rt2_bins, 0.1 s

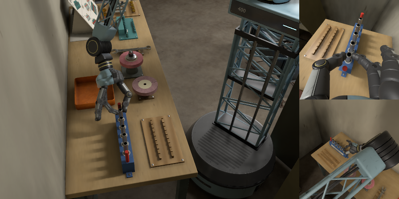R 719 -246 980, 29 68 -67, 93 -37 2, 10, tips 0 -19 175, 30 99 175, 0 15 177, -30 96 176. Camera 1247 427 1884, -51 -48 -71, -68 73 -1

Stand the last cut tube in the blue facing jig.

0 128 128 126 128 128 128 255 128 128 128 128 128 128 128 128 128 128 128 128
